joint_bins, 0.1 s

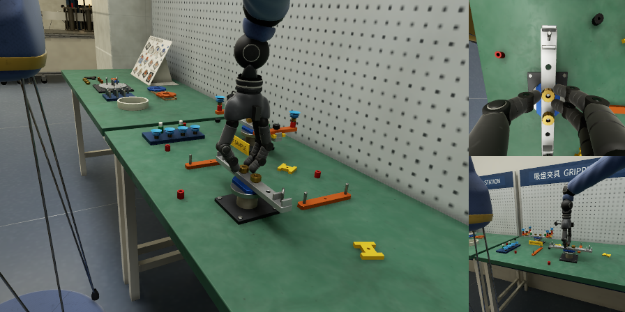R joints 89 64 -110 123 -73 -13 149, 562 -385 111, 1 0 -100, 100 -3 1, 19, tips 0 -22 177, 15 21 178, -15 19 178. Torso joints 837. Base. Camera 152 -1046 446, 46 80 -38, 88 -48 6

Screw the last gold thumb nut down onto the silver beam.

126 128 128 127 129 127 91 48 128 128 128 128 128 128 128 129 128 133 128 128 128
